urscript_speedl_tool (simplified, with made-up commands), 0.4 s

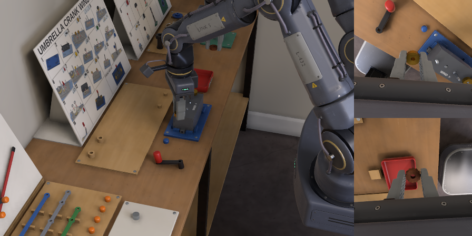R 126 900 1604, 0 100 0, 97 0 -26, 26. L 18 899 1248, 0 100 0, -26 0 97, 21. Base. Camera 1010, 1 59 81, 100 -1 0

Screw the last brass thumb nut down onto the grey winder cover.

right: speedl(in_tool([0.000, 0.000, 0.000, 0.00, 0.00, 0.00]), a=5)
right: rq_move(216)
left: speedl(in_tool([-0.032, 0.051, -0.007, 0.00, 0.00, -1.91]), a=5)
left: rq_move(219)
set_base([0.000, 0.000, 0.000])
